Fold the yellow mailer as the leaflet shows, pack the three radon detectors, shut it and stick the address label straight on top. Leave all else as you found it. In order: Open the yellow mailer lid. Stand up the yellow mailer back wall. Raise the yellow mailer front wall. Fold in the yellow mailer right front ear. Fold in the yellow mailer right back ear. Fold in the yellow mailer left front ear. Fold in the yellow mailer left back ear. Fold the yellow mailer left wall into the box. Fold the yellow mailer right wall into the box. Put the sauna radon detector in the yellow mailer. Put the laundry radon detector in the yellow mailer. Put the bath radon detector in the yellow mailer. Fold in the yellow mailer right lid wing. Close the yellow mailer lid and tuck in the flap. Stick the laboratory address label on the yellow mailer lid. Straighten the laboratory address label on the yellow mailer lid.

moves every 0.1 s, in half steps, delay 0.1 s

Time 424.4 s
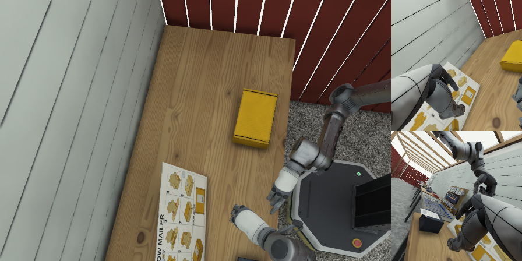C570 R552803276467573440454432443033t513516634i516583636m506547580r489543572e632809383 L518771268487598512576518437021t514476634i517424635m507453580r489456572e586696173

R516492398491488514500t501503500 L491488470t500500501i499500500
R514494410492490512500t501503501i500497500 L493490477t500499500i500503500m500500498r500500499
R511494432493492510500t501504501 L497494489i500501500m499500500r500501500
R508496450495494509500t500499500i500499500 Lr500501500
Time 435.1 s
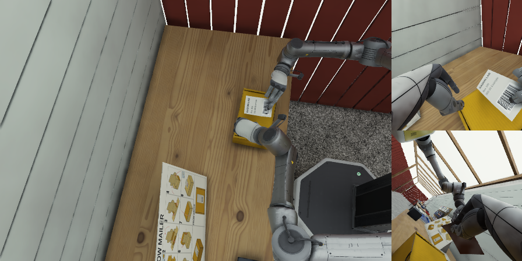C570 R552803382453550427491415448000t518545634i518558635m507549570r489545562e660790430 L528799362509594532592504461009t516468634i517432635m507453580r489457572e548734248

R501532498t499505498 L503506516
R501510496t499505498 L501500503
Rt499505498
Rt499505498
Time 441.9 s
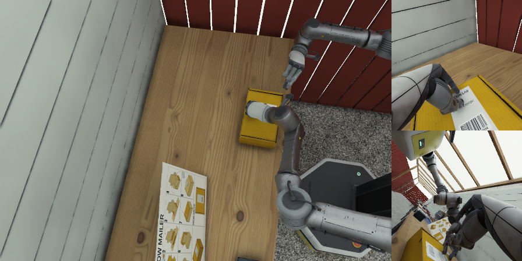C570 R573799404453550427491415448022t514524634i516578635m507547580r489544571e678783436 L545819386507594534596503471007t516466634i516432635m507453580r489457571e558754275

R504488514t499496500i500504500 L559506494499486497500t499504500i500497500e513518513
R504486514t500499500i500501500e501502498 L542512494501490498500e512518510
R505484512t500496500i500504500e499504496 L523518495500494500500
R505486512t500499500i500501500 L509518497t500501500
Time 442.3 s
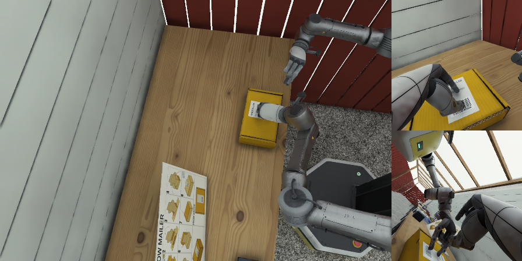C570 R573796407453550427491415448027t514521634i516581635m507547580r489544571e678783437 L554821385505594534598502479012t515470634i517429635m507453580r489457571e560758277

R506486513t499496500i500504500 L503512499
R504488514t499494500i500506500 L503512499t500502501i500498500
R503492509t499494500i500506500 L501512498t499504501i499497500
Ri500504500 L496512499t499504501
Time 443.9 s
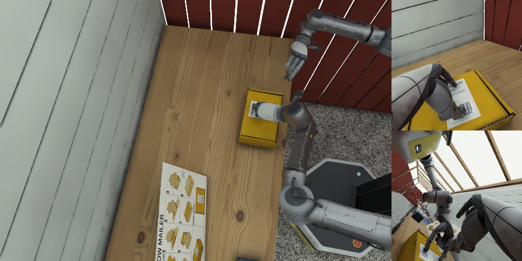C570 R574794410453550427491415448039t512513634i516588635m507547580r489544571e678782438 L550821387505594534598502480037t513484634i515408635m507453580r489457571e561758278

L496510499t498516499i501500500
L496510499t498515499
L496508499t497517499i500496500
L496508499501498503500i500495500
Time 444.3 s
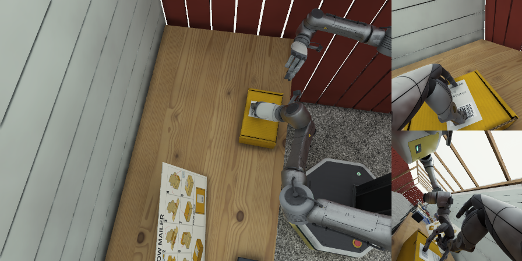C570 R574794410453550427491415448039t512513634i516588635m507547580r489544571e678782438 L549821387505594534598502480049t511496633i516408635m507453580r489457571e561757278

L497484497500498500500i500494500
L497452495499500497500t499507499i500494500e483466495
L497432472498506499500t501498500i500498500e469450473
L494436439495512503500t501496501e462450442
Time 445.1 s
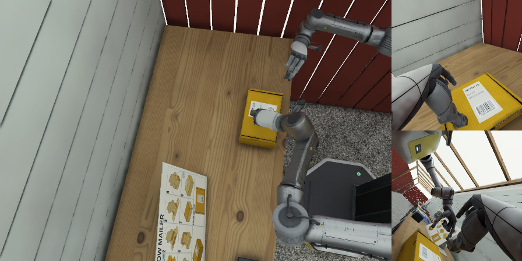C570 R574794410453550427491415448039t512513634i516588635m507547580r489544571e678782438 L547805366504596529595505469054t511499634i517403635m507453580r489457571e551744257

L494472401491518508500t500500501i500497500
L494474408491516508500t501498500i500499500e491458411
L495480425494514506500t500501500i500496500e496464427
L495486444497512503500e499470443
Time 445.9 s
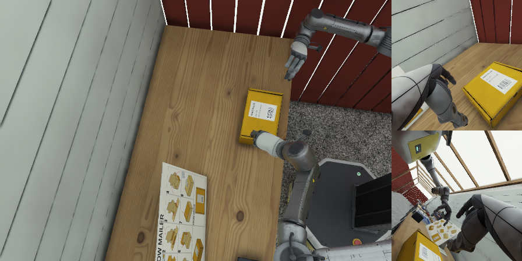C570 R574794410453550427491415448039t512513634i516588635m507547580r489544571e678782438 L544798344502597522588509454057t511499634i516399635m507453580r489457571e549734235

hold
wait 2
R505498497
hold
hold
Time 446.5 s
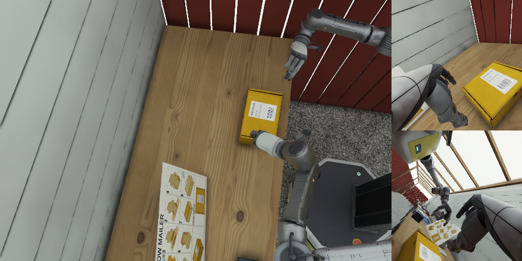C570 R574793410453550427491415448039t512513634i516588635m507547580r489544571e678782438 L544798344502597522588509454057t511499634i516399635m507453580r489457571e549734235

hold
R501500498
hold
hold
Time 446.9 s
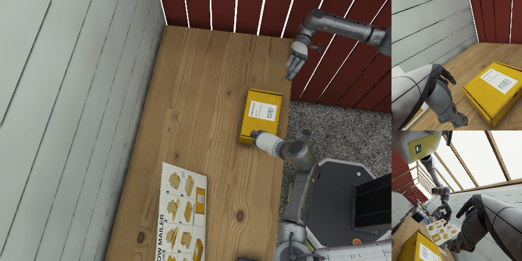C570 R574793410453550427491415448039t512513634i516588635m507547580r489544571e678782438 L544798344502597522588509454057t511499634i516399635m507453580r489457571e549734235

hold
hold
hold
hold
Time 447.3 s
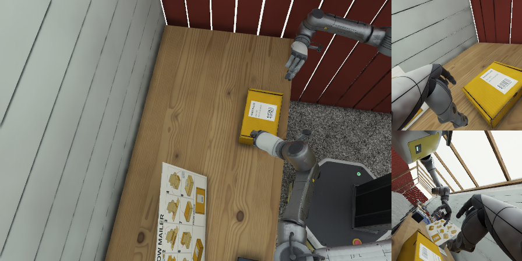C570 R574793410453550427491415448039t512513634i516588635m507547580r489544571e678782438 L544798344502597522588509454057t511499634i516399635m507453580r489457571e549734235

done
